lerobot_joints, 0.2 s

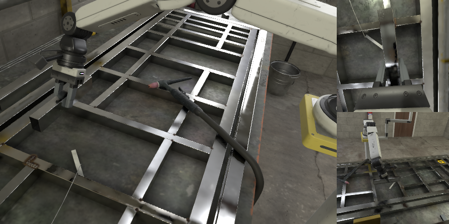R joints 0 76 44 30 63 75, 736 80 891, 0 45 -89, 100 0 0, 25. Camera 350 510 1318, 19 -76 -62, -93 -34 13
{"j1.pos": 0.4, "j2.pos": 76.2, "j3.pos": 44.0, "j4.pos": 30.1, "j5.pos": 63.4, "j6.pos": 75.0, "grip.pos": 37}

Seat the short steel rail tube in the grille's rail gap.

{"j1.pos": -0.7, "j2.pos": 79.2, "j3.pos": 44.2, "j4.pos": 29.5, "j5.pos": 58.1, "j6.pos": 74.1, "grip.pos": 0}
